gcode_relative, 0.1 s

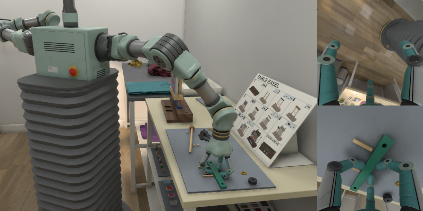R -117 -682 8, 0 0 -100, 43 -90 0, 28, tips 0 -22 134, 18 12 133, -18 12 133. L 321 351 281, -1 0 -100, 0 -100 0, 142, tips 0 82 146, 72 -41 146, -72 -41 146. Base. Camera -999 -752 571, 89 30 -33, 33 -94 2

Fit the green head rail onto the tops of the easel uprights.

T1 G91 G1 X0.0 Y-0.3 Z-0.3 A0.0 B0.0 C0.0 S12.7
T1 M100 (thumb) 0.0 1.4 -0.3
T1 M100 (index) -2.5 -1.0 -1.3
T1 M100 (middle) 1.4 -1.0 -1.3
